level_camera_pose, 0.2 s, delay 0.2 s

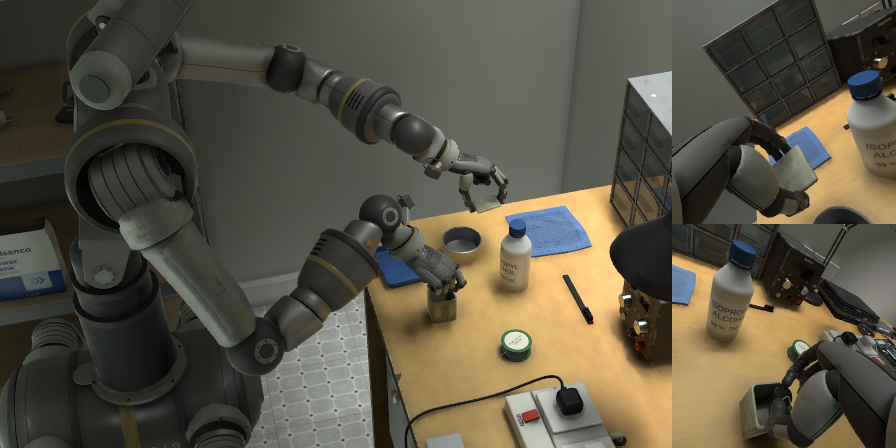R 110 1281 1292, 9 98 16, 87 0 -49, 9, tips 15 24 91, 15 53 92, 5 38 53, -8 34 48, -18 34 43. L 207 1241 1478, 23 95 -19, -96 19 -21, 42, tips 13 -11 105, 20 -66 105, 6 -66 105, -9 -36 47, -18 -35 43. Camera 1352, -4 65 76, 100 6 0
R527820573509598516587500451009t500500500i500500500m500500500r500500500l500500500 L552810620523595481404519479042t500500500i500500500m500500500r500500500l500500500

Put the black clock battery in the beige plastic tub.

R528824574509598516588500452000t501507497i501493496m500500501r499501499l500501500 L552810620523595481404519479027t501480496i498509498m500510498
